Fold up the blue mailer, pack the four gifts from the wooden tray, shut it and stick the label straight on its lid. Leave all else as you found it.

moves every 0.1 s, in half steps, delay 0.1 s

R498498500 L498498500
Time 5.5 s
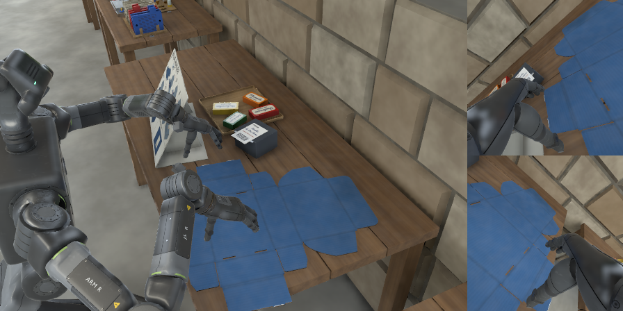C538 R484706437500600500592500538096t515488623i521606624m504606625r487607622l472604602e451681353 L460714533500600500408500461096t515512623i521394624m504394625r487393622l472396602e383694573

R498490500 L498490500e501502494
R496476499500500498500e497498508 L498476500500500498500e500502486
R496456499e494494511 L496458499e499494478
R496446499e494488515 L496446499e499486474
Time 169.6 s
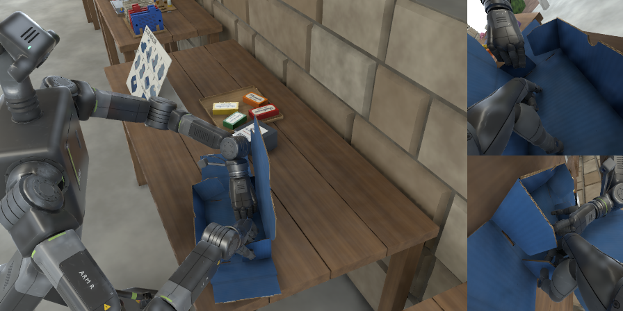C538 R498735444553584509483501599000t517534607i520548606m506549565r490543556l478542551e440686351 L489742480500600501485499599073t515512622i515393623m506456574r490460566l479461560e427687550

hold
hold
hold
hold
hold
hold
hold
hold
Lt501496501
hold
hold
hold
hold
hold
hold
hold
Rt507518489i502492495
Li498497498
hold
hold
hold
hold
hold
hold
hold
hold
hold
hold
hold
hold
hold
hold
hold
hold
hold
hold
hold
Li499496498
hold
hold
Lt502496501
hold
hold
hold
hold
Ri502493496 Li498497498
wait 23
Lt501496501
hold
hold
hold
hold
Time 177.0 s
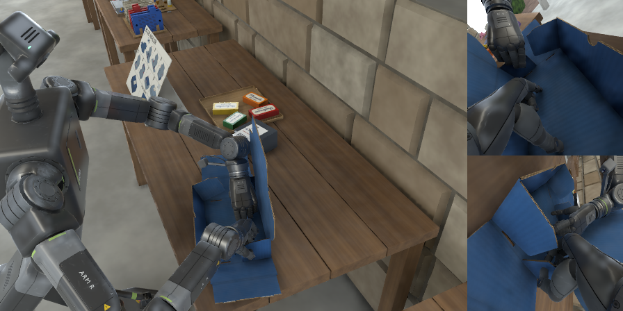C538 R498735444553584509483501599000t518534607i520548606m506549565r490543556l478542551e440687351 L489742480500600501485499599073t515512622i515393623m506456574r490460566l479461560e427687550

Li499497498
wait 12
Rt507518488
hold
hold
hold
hold
hold
hold
L497496504
L497472504
L500438502
L498410500t500502501i500499500
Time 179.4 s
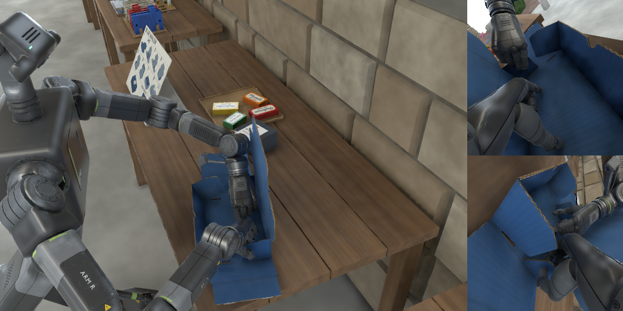C538 R498735444553585509483501599000t519535607i520549606m506548565r490543556l478542551e440687351 L489738481500600500484500599069t516509623i514393623m506456574r490460566l479461560e427686551

L498396500t499503500i501501500e514452520
L496398503
L488408517492498501500i501501501
L476422531482496502500t500501500
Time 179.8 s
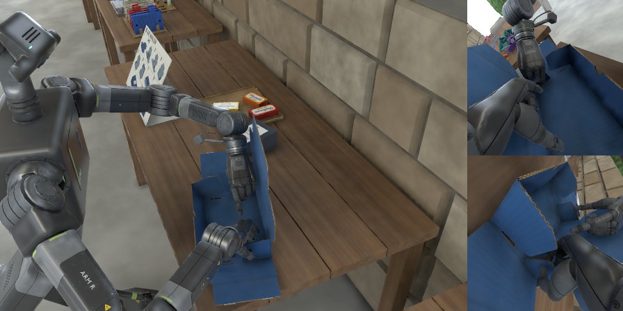C538 R499735444553585509483500599000t519535607i520549606m506548565r490543556l478542551e440687351 L489718481500600500484500599071t515512623i515394623m506456574r490460566l479461560e430677555

L463450550471494504500
L456474559467494504500
L454490563465492504500
L454492561465492504500
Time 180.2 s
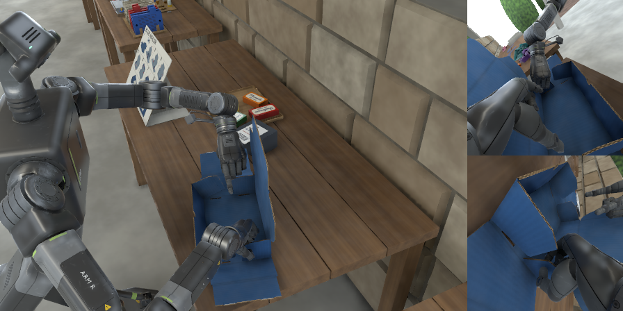C538 R499735444553585509483500599000t519535607i520549606m506548565r490543556l478542551e440687351 L481708490499598480480519596072t515513623i515394624m506456574r490460566l479461560e420678566

L454494559465494506500
L452496558465494506500e418516542
L451506554467494504500
L449516548471494504500
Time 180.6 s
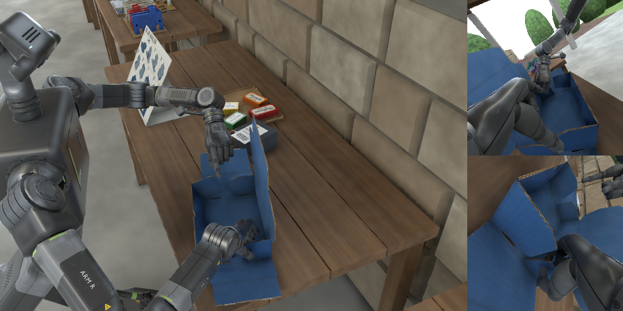C538 R498735444553585509483500599000t519535607i520549606m506548565r490543556l478542551e440687351 L471707502498590456474542587072t515512623i515394624m506456574r490460566l479461560e403683576

L460530525482496502500
Rt504517489 L473536509
L486526498
hold
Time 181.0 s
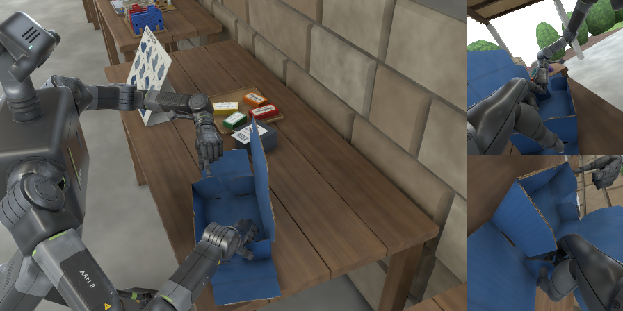C538 R498735444553585509483501599000t519535607i520549606m506548565r490543556l478542551e440687351 L464713506498584446471551581072t515512623i515394624m506456574r490460566l479461560e390686580

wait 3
L500500498
L502500498
L502500498
hold
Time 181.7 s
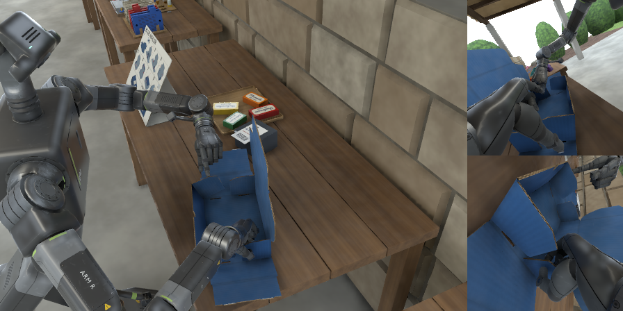C538 R498735444553585509483501599000t519535607i520549606m506548565r490543556l478542551e440687351 L464714506498584447471551581072t515512623i515394624m506456574r490460566l479461560e390687579

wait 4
Lt503498501i500498499m500500501
Lt530479502i502488495m500499515r500500502l500500501
Lt555449491i506479489m498476543r499493531l500500513
Lt554422471i509469478m497424545r494454554l494482538
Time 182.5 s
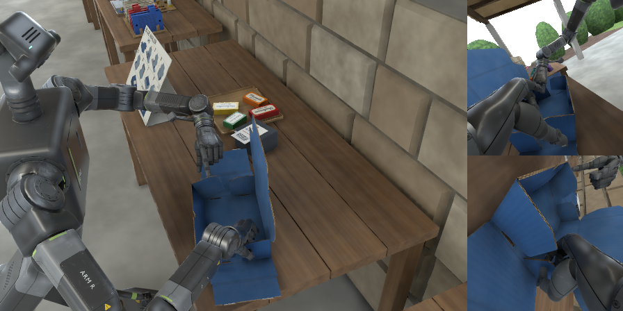C538 R498735444553585509483501599000t519535607i520549606m506548565r490543556l478542551e440687351 L464714506498585447471551581065t534502625i517387621m506457584r490460568l479461561e390687579

Lt520412455i508477482m499395510r494410536l484442539
Rt503517489 Lt486431460m501417483r494408501l479423513
Li503493493r495442478l487437487
Lt487488494i501496495m500490491l495471483
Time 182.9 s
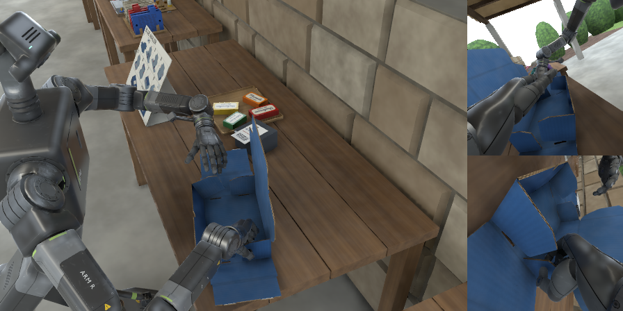C538 R498735444553585509483501599000t519535607i520549606m506548565r490543556l478542551e440687351 L464714506498585447471551581033t567404578i525362603m504351607r483369609l461395599e390687579

Lt493496498i501499499m500498497r499492492l501491492
L502508500t496498499i500500499l501497497
L504528501i501496495l501498498
L508548499500500502500
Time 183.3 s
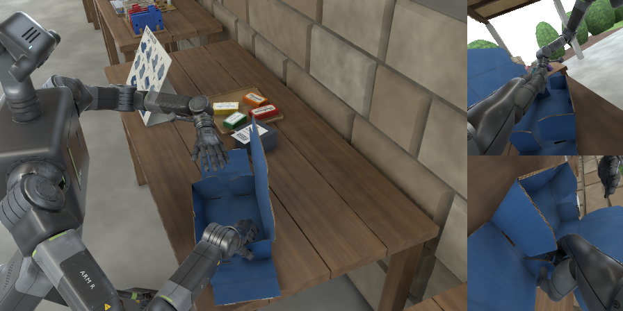C538 R498735444553585509483501599000t519535607i520549606m506548565r490543556l478542551e440687351 L464715506498585447471551581027t556396574i526361602m504347602r482355597l460378586e390687579

L512564500
L514570502i500497496
L512568502i500501500e511522479
L508558501
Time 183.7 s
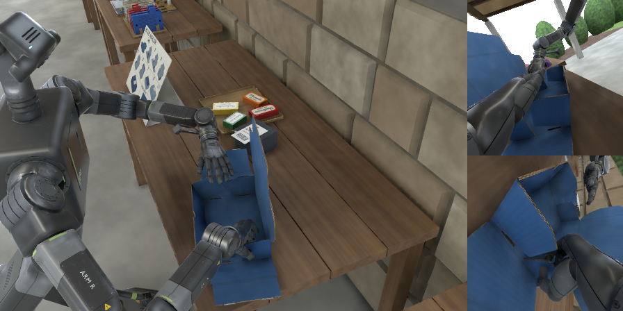C538 R498735444553585509483501599000t519535607i520549606m506548565r490543556l478542551e440687351 L467728506497584446471551581028t555396574i527359600m504347602r482355597l460377585e391693575

L506546501i500497496
L506534499
L510524501
L518518502
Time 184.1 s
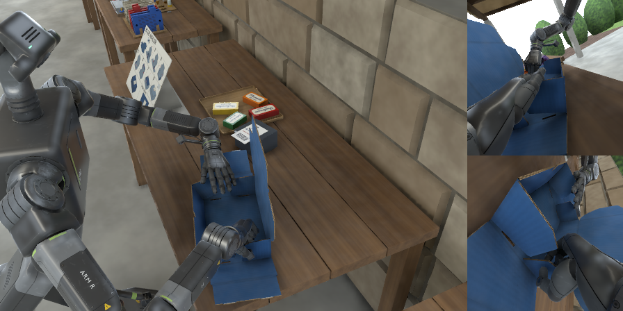C538 R498735444553585508483501599000t519535607i520549606m506549565r490543556l478542551e440687351 L468737506497584446471551581028t556396574i526360601m504347602r482355597l460377585e393696572

L524512503
L528510504
L530512504t499500501
L526512503
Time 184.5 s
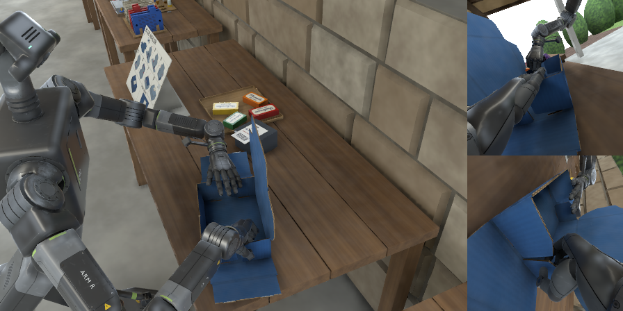C538 R498735444553585508483501599000t519535607i520549606m506549565r490543556l478542551e440687351 L473740507497584446471551581028t556396574i526360601m504347602r482355597l460377585e397697569

L516514500
L510514501
L504512501502500502500l498501502
Rt502517489i502492495 Ll497502502
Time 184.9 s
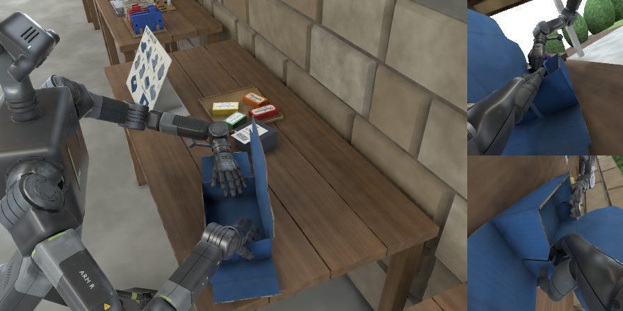C538 R498735444553585508483501599000t519535607i520549606m506549565r490543556l478542551e440687351 L476741507499584446472552581027t555396574i526360601m504347602r482355597l463375583e400698566

Lt501501501l496503503
Ll496503503
Rt502514492i502493496m500498500 Ll496503503
Rt501506497i501497499m500499500
Rt500499500i500501500m500500501 Ll497504504
Lt501501501
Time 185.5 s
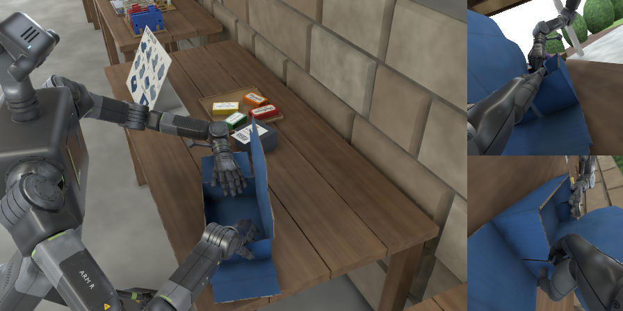C538 R498735444552585508483501599000t518534607i520549606m506549565r490543556l478542551e440687351 L476741507499584446473551581027t555396574i526360601m504347602r482355597l460376584e400698566

Rt501498500i499502500
Rt501497500i499503501 Lt502501501l497503503
Rt501495500i499508501m500499501r500499502l500499501 Ll497503504
Rt499490500i498515501m500496504l500498504
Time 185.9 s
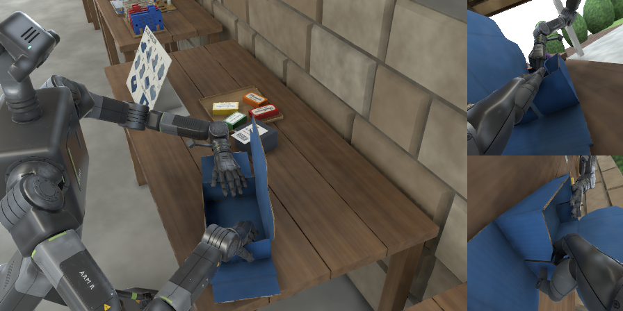C538 R498736444552585509483500599004t519531607i519551606m506549566r490543556l478542551e440687351 L476741507499584446473551581028t556396574i526360601m504347602r482355597l460377585e400698566

Rt498489501i498516501m500495507r500498507l501497504 Lt502501501
Rt498494501m500496507l501498505 Ll497503503
Rt499500499m500498505r500499506 Lt501501500l498504504
Rt500503499i500502500m500498505r500499506
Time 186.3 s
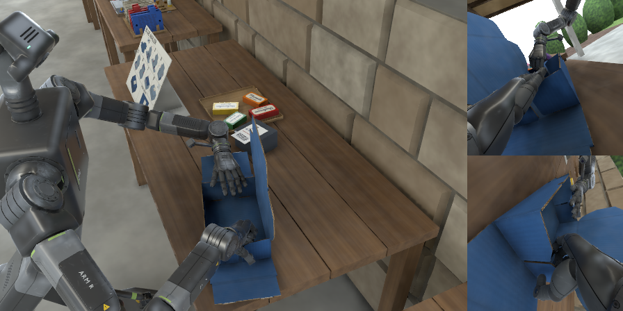C538 R497735444552585509483500599020t517521608i517568608m506545572r490541561l479539556e440687351 L476740507500584446473552581029t558397575i526360601m504347602r482355597l459376584e400698566

R504506497m500498505r499500507l500500502 Lt498499500
R506494497m500498505r499500508 Lt500499500
R506478497r500501508l500500502
R506456497m500498502r500500504 Lt498499500
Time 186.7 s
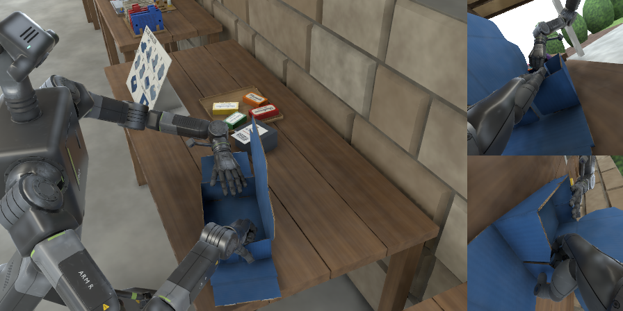C538 R497734444552585508483501599017t517524606i517570608m506543578r490540569l478539558e440687351 L477740507501584446474552581028t557397574i526360601m504347602r482355597l460377586e400698566

R501440494m500499499r500500499 Lt497499501l498503502
R493430489m500501497r500500498 Ll498503502
R488430484m500501497r500500498 Lt499500500l498503501
R488440484m500501497r500500498 Ll498502501
